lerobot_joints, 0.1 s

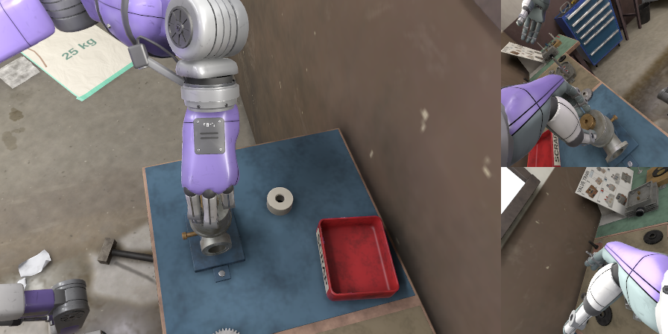R joints 88 107 -28 141 -117 66 -18, 467 -352 270, 88 37 -29, 26 -90 -36, 96, tips 15 -12 123, 21 106 124, 4 106 125, -13 107 122. L joints 128 28 -78 89 119 -77 -42, 490 -14 132, 0 0 -100, 25 97 0, 33, tips 15 -23 125, 23 -70 126, 6 -70 126, -10 -40 66. Torso joints 321. Camera 470 -281 611, 16 52 -84, 96 -28 1
{"right_j1.pos": 88.4, "right_j2.pos": 107.0, "right_j3.pos": -27.7, "right_j4.pos": 140.6, "right_j5.pos": -116.5, "right_j6.pos": 66.4, "right_j7.pos": -18.0, "right_grip.pos": 100, "right_thumb_x.pos": 14.9, "right_thumb_y.pos": -12.0, "right_thumb_z.pos": 123.1, "right_index_x.pos": 21.1, "right_index_y.pos": 105.7, "right_index_z.pos": 124.2, "right_middle_x.pos": 3.9, "right_middle_y.pos": 106.3, "right_middle_z.pos": 125.3, "right_ring_x.pos": -12.6, "right_ring_y.pos": 106.7, "right_ring_z.pos": 121.6, "left_j1.pos": 128.1, "left_j2.pos": 27.9, "left_j3.pos": -77.8, "left_j4.pos": 88.5, "left_j5.pos": 118.5, "left_j6.pos": -76.8, "left_j7.pos": -42.5, "left_grip.pos": 34, "left_thumb_x.pos": 15.4, "left_thumb_y.pos": -22.6, "left_thumb_z.pos": 124.6, "left_index_x.pos": 23.4, "left_index_y.pos": -70.2, "left_index_z.pos": 125.7, "left_middle_x.pos": 6.3, "left_middle_y.pos": -70.2, "left_middle_z.pos": 125.8, "left_ring_x.pos": -9.8, "left_ring_y.pos": -39.9, "left_ring_z.pos": 65.7, "t1.pos": 321.1}

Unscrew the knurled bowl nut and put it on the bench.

{"right_j1.pos": 88.6, "right_j2.pos": 106.9, "right_j3.pos": -26.9, "right_j4.pos": 140.3, "right_j5.pos": -115.7, "right_j6.pos": 66.8, "right_j7.pos": -18.5, "right_grip.pos": 100, "right_thumb_x.pos": 14.9, "right_thumb_y.pos": -12.0, "right_thumb_z.pos": 123.1, "right_index_x.pos": 21.1, "right_index_y.pos": 105.6, "right_index_z.pos": 124.2, "right_middle_x.pos": 3.9, "right_middle_y.pos": 106.3, "right_middle_z.pos": 125.3, "right_ring_x.pos": -12.6, "right_ring_y.pos": 106.7, "right_ring_z.pos": 121.6, "left_j1.pos": 128.6, "left_j2.pos": 18.1, "left_j3.pos": -77.4, "left_j4.pos": 72.6, "left_j5.pos": 126.5, "left_j6.pos": -94.7, "left_j7.pos": -71.5, "left_grip.pos": 34, "left_thumb_x.pos": 15.3, "left_thumb_y.pos": -22.7, "left_thumb_z.pos": 124.6, "left_index_x.pos": 23.4, "left_index_y.pos": -70.1, "left_index_z.pos": 125.7, "left_middle_x.pos": 6.3, "left_middle_y.pos": -71.0, "left_middle_z.pos": 125.9, "left_ring_x.pos": -9.8, "left_ring_y.pos": -40.2, "left_ring_z.pos": 65.4, "t1.pos": 317.5}
